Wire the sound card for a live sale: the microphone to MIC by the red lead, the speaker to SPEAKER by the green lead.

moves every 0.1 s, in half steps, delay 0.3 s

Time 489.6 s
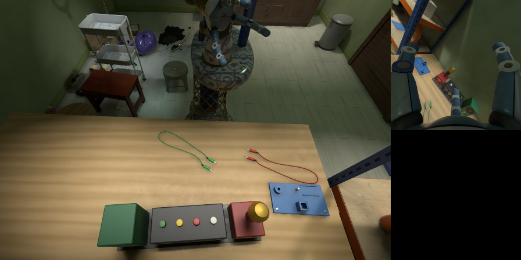C557 R531565364553508415418477447142t500418647i571541647m429541647e533525481

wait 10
B503503500
B510510500
B520519500
B529527500
B535534500
B540538500
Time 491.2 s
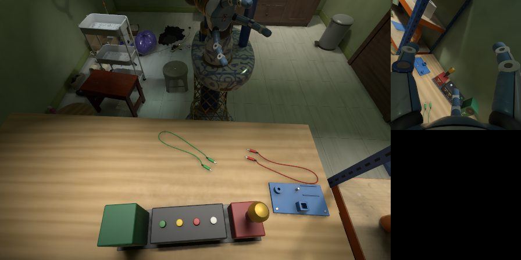C557 R532565363553507415418477447142t500418647i571541647m429541647e535525479

B542540500
B541540500
B538537500
B533531500
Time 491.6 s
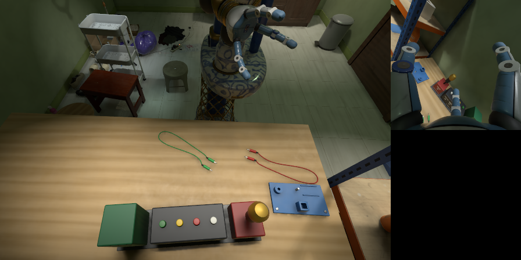C557 R547565348553508415418477447142t500418647i571541647m429541647e550525465

B525523500
B515515500
hold
hold
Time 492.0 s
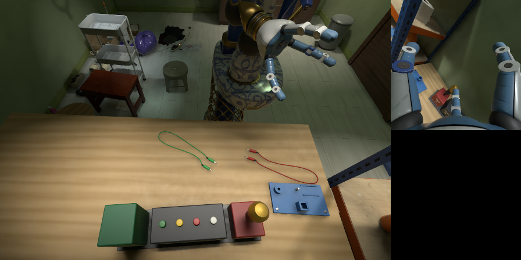C557 R564565330553508415418477447142t500418647i571541647m429541647e568525446

hold
hold
hold
hold
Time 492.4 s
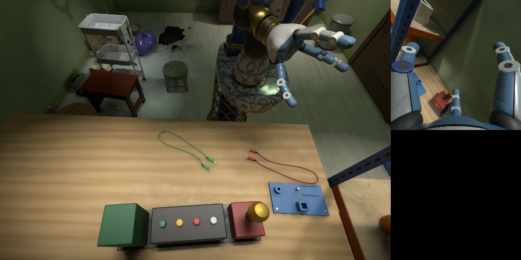C557 R566565328553508415418477447142t500418647i571541647m429541647e569525445

R499512496506502502500t500504500i497498500m503498500
R499528487513504505500t500509500i492495500m508495500
R499544481523508508500t500512500i490494500m510494500
R500556477529510509500t500510500i491495500m509495500
